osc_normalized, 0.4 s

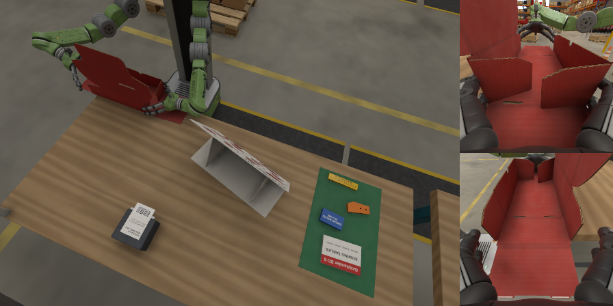R 583 -194 849, 0 86 -51, 100 0 0, 126, tips 18 -93 135, 18 98 131, -18 98 131, -18 -99 131. L 584 144 831, -2 -98 -19, -100 2 0, 126, tips 18 94 131, 18 -89 137, -18 -88 138, -18 94 135. Base. Camera 1162 740 1716, -43 -12 -89, -36 93 4

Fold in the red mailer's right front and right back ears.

[0.000, 0.000, 0.000, 0.000, 0.000, 0.000, -1.00, 0.000, -0.005, -0.005, 0.000, 0.000, 0.000, 0.000, 0.000, 0.000, 0.000, 0.000, 0.000, 0.000, 0.000, 0.000, 0.000, 0.000, 0.000, -1.00, 0.000, 0.000, 0.000, 0.000, -0.010, -0.005, 0.000, 0.000, 0.000, 0.000, -0.012, 0.000, 0.000, 0.000, 0.000]
